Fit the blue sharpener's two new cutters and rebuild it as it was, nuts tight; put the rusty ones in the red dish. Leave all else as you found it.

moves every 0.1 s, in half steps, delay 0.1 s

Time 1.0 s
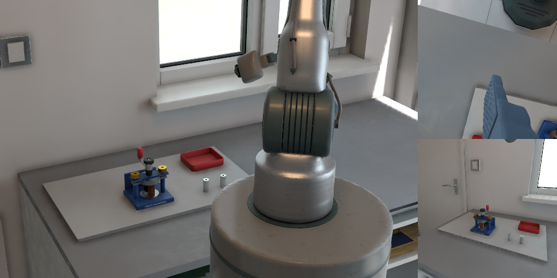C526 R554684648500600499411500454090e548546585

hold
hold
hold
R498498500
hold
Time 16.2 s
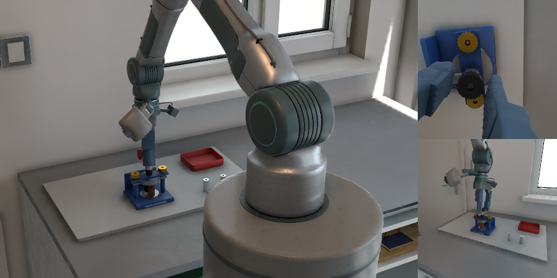C526 R459720655501600491501491400036e490579610

R486498508500618502500
R488496510500618502500
R490496510502618502500
R493496513502618500500
R497498514502618500500
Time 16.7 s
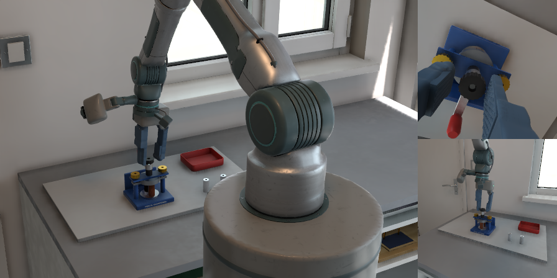C526 R455720657492600495412491454036e491579610

R501498516502618500500
R505498515502618502500
R508496514502618502500
R512496512500618500500
R515496509500616500500
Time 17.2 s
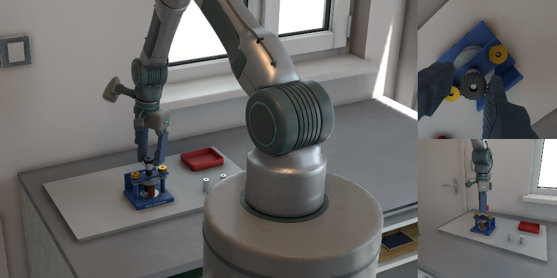C526 R455720662492600504418491557036e491578610

R515498505500614498500
R516498501502612498500
R513498498502588498500
R509498498500544500500
R504496499500512500500
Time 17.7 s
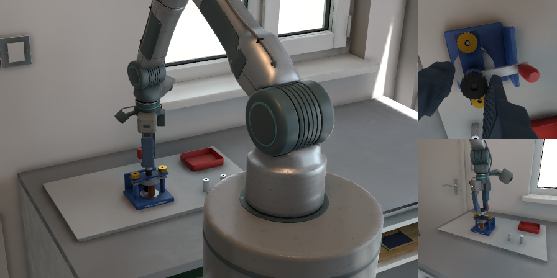C526 R459720663500600509503491600036e490578609

hold
hold
hold
R501498496500500500481
R501498496500492500500
